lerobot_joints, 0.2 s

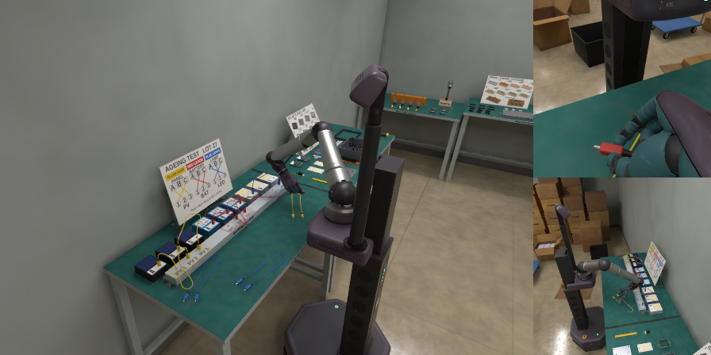R joints 48 63 35 77 -37 101 -129, 380 -261 88, -38 -41 -83, -73 69 0, 0, tips 16 36 123, 16 58 124, 7 45 63, -10 43 56, -22 42 51. Torso joints 688. Base. Camera -325 1212 1040, 47 -75 -47, -85 -53 0
{"j1.pos": 47.8, "j2.pos": 62.8, "j3.pos": 35.4, "j4.pos": 76.7, "j5.pos": -37.2, "j6.pos": 101.3, "j7.pos": -128.7, "grip.pos": 0, "thumb_x.pos": 15.6, "thumb_y.pos": 35.6, "thumb_z.pos": 123.4, "index_x.pos": 16.0, "index_y.pos": 57.5, "index_z.pos": 124.5, "middle_x.pos": 6.7, "middle_y.pos": 44.6, "middle_z.pos": 63.1, "ring_x.pos": -10.1, "ring_y.pos": 42.7, "ring_z.pos": 55.7, "little_x.pos": -22.2, "little_y.pos": 41.7, "little_z.pos": 50.7, "t1.pos": 688.0, "forward.pos": 0.0, "left.pos": 0.0, "turn_left.pos": 0.0}

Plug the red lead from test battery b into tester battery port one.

{"j1.pos": 50.2, "j2.pos": 57.2, "j3.pos": 41.9, "j4.pos": 77.2, "j5.pos": -24.9, "j6.pos": 101.8, "j7.pos": -122.4, "grip.pos": 0, "thumb_x.pos": 16.4, "thumb_y.pos": 48.6, "thumb_z.pos": 119.0, "index_x.pos": 18.1, "index_y.pos": 45.4, "index_z.pos": 120.1, "middle_x.pos": 6.7, "middle_y.pos": 44.7, "middle_z.pos": 63.1, "ring_x.pos": -10.7, "ring_y.pos": 42.2, "ring_z.pos": 56.3, "little_x.pos": -21.9, "little_y.pos": 41.7, "little_z.pos": 50.5, "t1.pos": 687.2, "forward.pos": 0.0, "left.pos": 0.0, "turn_left.pos": 0.0}
